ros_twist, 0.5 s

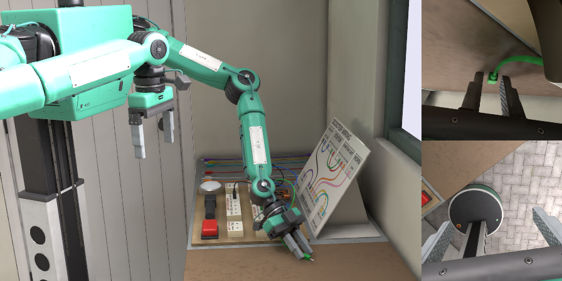R 455 -245 376, 0 0 -100, 1 -100 0, 110. L 705 57 3, 69 -35 -64, 46 89 1, 24. Base. Camera 1026 -1109 671, -43 86 -27, 90 43 -5

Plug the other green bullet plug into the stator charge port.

right_twist: {linear: {x: 0.000, y: 0.000, z: 0.000}, angular: {x: 0.00, y: 0.00, z: 0.00}}
right_gripper: {position: 0.110}
left_twist: {linear: {x: 0.001, y: 0.000, z: -0.002}, angular: {x: -0.01, y: 0.00, z: 0.00}}
left_gripper: {position: 0.000}
cmd_vel: {linear: {x: 0.000, y: 0.000}, angular: {z: 0.000}}
